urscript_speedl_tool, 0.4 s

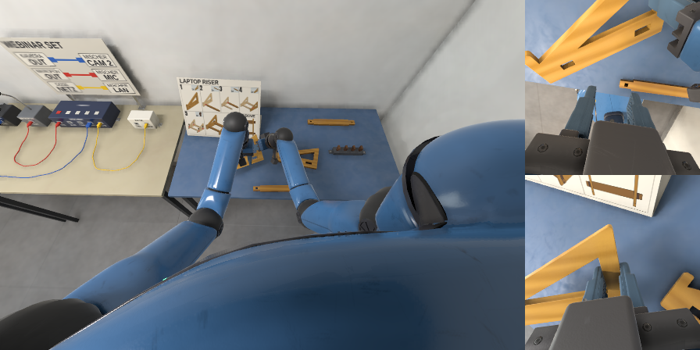R -21 760 557, -47 80 37, 83 25 50, 21. L -79 666 417, 2 100 2, 100 -2 -2, 44. Base. Camera 851, 0 89 46, 100 0 0

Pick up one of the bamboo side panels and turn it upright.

speedl(in_tool([0.033, -0.002, -0.026, 0.29, 0.51, -0.36]), a=5) # right
rq_move(255) # right
speedl(in_tool([0.038, 0.004, -0.016, 0.01, -0.02, 0.27]), a=5) # left
rq_move(135) # left
set_base([0.000, 0.000, 0.000])
